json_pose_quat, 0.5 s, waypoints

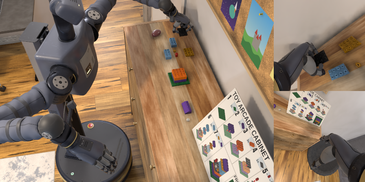R 337 -509 277, 0 0 -100, 100 0 0, 96, tips 15 -12 123, 21 106 124, 4 106 125, -13 107 122, -28 104 102. L 512 480 47, 0 0 -100, -93 -36 0, 26, tips 17 -19 107, 16 -76 108, 6 -45 63, -10 -42 56, -22 -42 51. Base. Camera 606 -929 1187, -17 62 -77, 97 22 -4
{"right": {"position": [0.337, -0.509, 0.277], "rotation": [0.000, 0.707, 0.707, 0.000], "gripper": 0.096, "thumb": [0.015, -0.012, 0.123], "index": [0.021, 0.106, 0.124], "middle": [0.004, 0.106, 0.125], "ring": [-0.013, 0.107, 0.122], "little": [-0.028, 0.104, 0.102]}, "left": {"position": [0.512, 0.480, 0.047], "rotation": [0.000, 0.825, -0.566, 0.000], "gripper": 0.026, "thumb": [0.017, -0.019, 0.107], "index": [0.016, -0.076, 0.108], "middle": [0.006, -0.045, 0.063], "ring": [-0.010, -0.042, 0.056], "little": [-0.022, -0.042, 0.051]}, "base": [0.000, 0.000, 0.000]}

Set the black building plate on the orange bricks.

{"left": {"position": [0.514, 0.352, 0.090], "rotation": [0.012, 0.827, -0.562, 0.015], "gripper": 0.011, "thumb": [0.017, -0.032, 0.103], "index": [0.018, -0.062, 0.103], "middle": [0.006, -0.044, 0.063], "ring": [-0.010, -0.043, 0.056], "little": [-0.021, -0.041, 0.051]}}
